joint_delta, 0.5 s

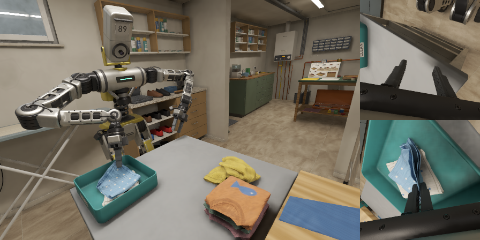R joints 60 56 -85 121 41 -87 13, 413 -252 79, 35 -24 -91, -75 51 -42, 4. L joints 74 75 -111 125 91 -35 45, 307 184 66, 7 -57 -82, -10 81 -58, 55. Torso joints 422. Base. Camera 1044 -481 460, -69 66 -31, 71 70 -7

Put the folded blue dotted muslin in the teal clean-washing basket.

R462474448498408507559498 L502502501502501498501500 T498 B500500500
